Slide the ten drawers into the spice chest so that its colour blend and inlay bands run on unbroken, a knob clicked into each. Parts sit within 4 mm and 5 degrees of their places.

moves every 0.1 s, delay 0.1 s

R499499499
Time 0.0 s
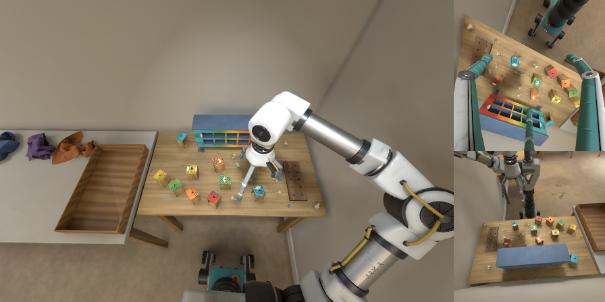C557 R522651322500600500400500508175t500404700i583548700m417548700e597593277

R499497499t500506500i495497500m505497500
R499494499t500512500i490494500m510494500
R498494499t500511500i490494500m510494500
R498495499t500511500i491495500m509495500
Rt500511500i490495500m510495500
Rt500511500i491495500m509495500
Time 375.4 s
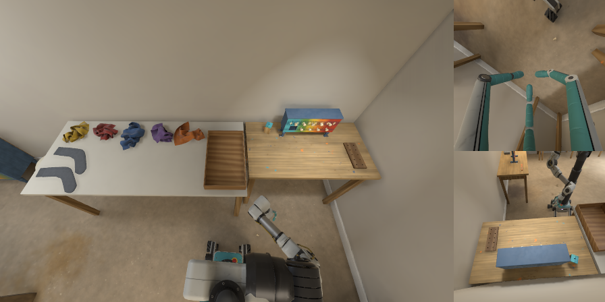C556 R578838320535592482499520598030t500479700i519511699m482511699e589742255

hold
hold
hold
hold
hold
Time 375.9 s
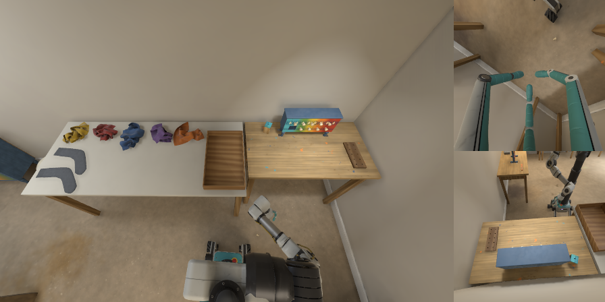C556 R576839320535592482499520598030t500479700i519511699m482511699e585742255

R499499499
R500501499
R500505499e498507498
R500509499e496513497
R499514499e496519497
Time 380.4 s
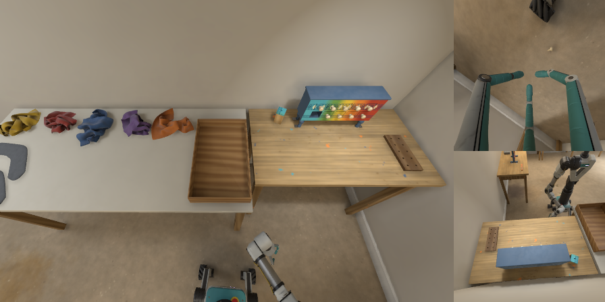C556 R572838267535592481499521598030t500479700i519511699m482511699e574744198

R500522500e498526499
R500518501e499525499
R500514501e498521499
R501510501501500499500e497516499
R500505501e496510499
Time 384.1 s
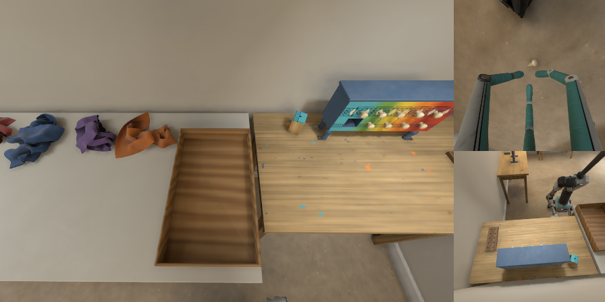C557 R568838206513599493496508600030t500479700i519511699m482511699e559728129

R502516500
R500508499501500502500
hold
hold
hold
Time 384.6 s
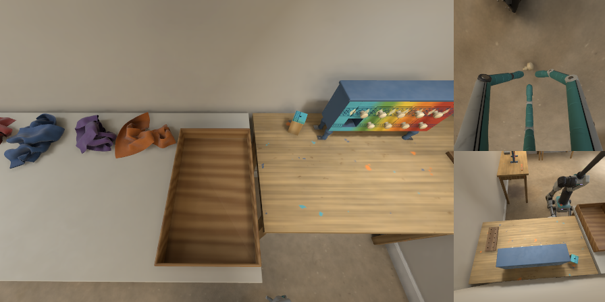C557 R569846207505600497495503600030t500479700i519511699m482511699e560728131

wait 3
R498503499
R496509498
R494517496501500500500
R493523495
R494526495
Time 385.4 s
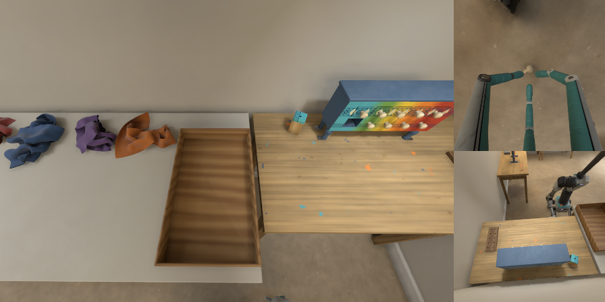C557 R567850206505600497495503600030t500479700i519511699m482511699e559728131

R496525497
R498519498
R499512499
R500506500
hold
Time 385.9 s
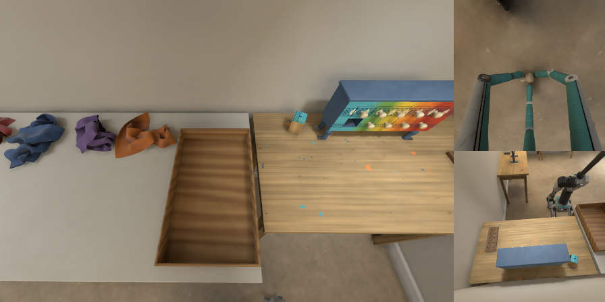C557 R566859205505600498495503600030t500479700i519511699m482511699e557730135

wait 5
R501499499
hold
hold
hold
Rt500503500i498499500m502499500
Rt500509500i493496500m507496500
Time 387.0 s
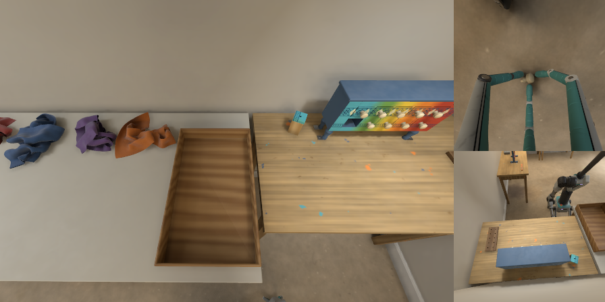C557 R566860205505600498495503600030t500479700i519511699m482511699e557730136

Rt500512500i490494500m510494500
Rt500502499i497498499m503498499
Rt500505498i492495497m507496497
Rt500507497i489493495m509495496
Ri490494496m508496497
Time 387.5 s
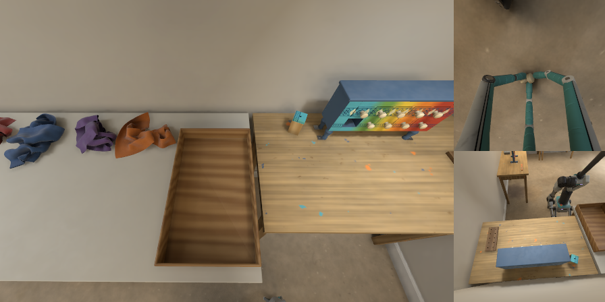C557 R566860205505600498495503600015t500486699i514508699m488506699e557730136

Ri490494496m508497497
hold
hold
R500495500
R499491500
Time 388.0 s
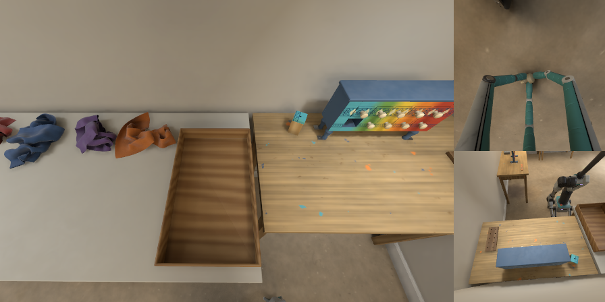C557 R566860205505600498495503600014t500488699i513507699m489506698e557730136

R500482500
R500472499
R501459499
R502450496
R504442495
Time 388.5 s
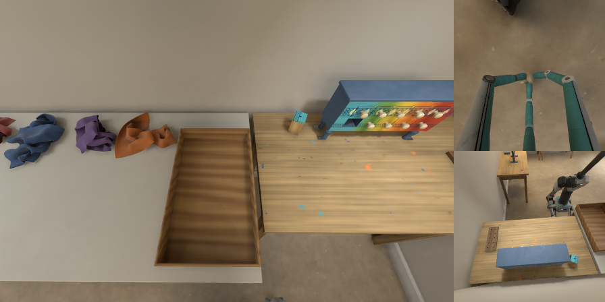C557 R566851205505600498495503600014t500488699i513507699m489506698e558728131

R505438494i490493496m508498498
R505437494
R504440494
R504452495
R502465496
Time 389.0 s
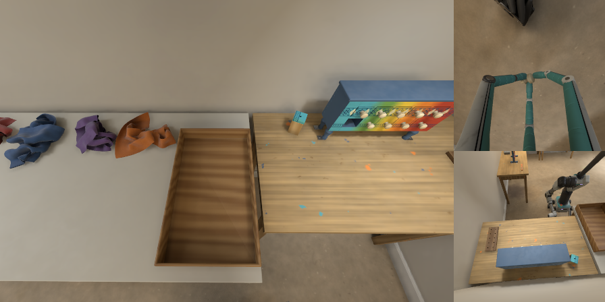C557 R568826203505600498495502600014t500488699i513507699m489506699e563722119

R501481498
hold
R500497500
hold
hold
hold
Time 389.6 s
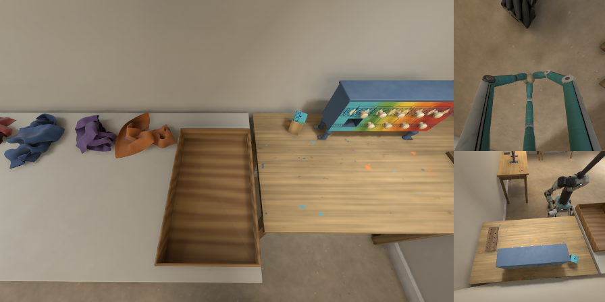C557 R569817202505600498495503600014t500488699i513507699m489506699e564720116

R500498500
R500495501e503498502
R500491502e503495502
R500487502501500500500e503492501
R500484501e501489501
R500480501e501486500
R499476501e501483501
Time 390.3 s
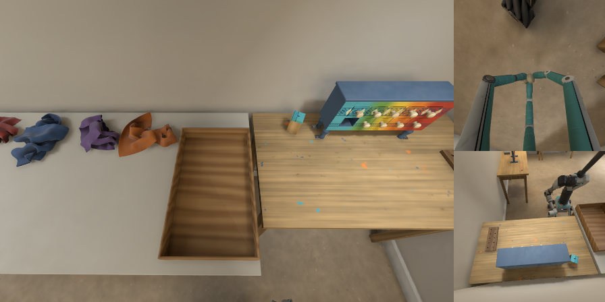C557 R569818208505600498495502600014t500488699i513507699m489506699e565722121

R499472501e501481500
R500469501500500500500e501479499
R500467500e501478499
R500467500e501478499
R499469500500500500500e501478499
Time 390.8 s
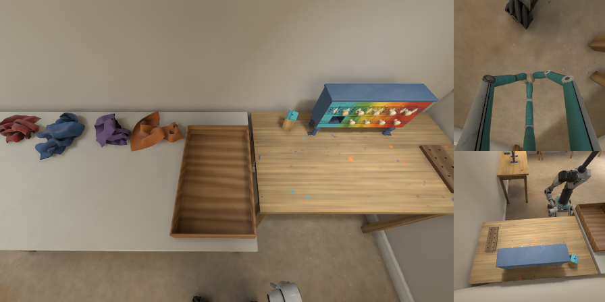C557 R571823228505600499495501600014t500488699i513507699m489506699e567730139

R499472500e501478500
R499471500t501505499i489494496m507498498e501478500
R500473500e500478500
R500473500e500478500
R500473499e500478500
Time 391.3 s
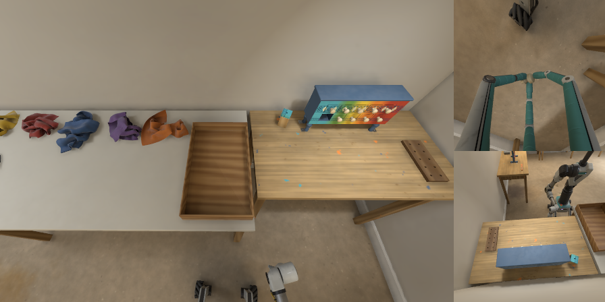C557 R572827248505600499495501600014t500488699i513507699m489506699e569737159

R499473499e500478500
R499474499e500478500
R499475499e500478500
R499474500e500478500
R499474500e500477500
